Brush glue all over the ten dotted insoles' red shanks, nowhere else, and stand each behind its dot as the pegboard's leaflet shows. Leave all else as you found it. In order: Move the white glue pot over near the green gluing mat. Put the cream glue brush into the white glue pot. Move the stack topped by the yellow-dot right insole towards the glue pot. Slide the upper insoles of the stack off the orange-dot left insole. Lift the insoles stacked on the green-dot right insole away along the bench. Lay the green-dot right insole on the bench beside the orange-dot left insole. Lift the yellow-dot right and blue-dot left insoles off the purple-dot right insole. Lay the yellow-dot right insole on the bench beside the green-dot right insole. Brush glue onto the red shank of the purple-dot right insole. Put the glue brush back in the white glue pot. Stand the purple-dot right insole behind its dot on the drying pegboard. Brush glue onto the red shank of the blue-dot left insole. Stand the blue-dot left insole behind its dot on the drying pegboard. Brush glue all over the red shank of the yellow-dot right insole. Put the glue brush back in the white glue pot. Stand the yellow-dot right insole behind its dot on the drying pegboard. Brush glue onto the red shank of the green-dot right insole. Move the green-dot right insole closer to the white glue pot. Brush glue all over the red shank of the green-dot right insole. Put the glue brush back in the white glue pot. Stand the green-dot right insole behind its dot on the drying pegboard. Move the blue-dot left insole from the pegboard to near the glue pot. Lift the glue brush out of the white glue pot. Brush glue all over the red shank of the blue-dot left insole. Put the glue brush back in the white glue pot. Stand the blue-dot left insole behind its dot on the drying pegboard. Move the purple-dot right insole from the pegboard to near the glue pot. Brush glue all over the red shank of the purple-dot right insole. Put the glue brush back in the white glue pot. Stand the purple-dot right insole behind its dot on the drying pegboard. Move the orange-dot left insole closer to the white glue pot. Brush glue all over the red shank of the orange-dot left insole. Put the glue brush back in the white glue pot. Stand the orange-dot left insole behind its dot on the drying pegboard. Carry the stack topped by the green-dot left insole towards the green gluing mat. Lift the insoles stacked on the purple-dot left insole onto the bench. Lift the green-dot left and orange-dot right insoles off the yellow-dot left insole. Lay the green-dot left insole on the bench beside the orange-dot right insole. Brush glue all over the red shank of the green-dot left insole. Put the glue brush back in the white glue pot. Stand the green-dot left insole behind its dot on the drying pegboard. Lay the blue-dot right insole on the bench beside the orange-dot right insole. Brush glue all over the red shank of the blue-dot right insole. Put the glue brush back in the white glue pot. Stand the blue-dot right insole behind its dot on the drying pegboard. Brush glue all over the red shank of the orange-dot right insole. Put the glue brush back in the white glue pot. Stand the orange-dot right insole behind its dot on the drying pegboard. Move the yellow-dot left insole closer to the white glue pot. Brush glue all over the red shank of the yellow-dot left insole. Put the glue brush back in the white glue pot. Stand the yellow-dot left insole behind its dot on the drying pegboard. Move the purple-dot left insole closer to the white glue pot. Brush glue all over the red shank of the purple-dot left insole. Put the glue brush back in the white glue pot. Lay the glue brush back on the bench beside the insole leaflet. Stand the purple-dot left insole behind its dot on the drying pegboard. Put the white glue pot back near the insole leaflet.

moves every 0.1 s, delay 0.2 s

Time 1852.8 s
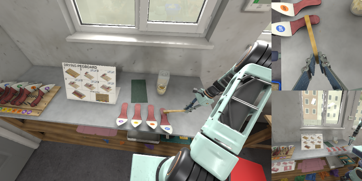C549 R599681355460591500499499600013e592549315 E506549

R501501490507499500500
R499501500
hold
R501501498
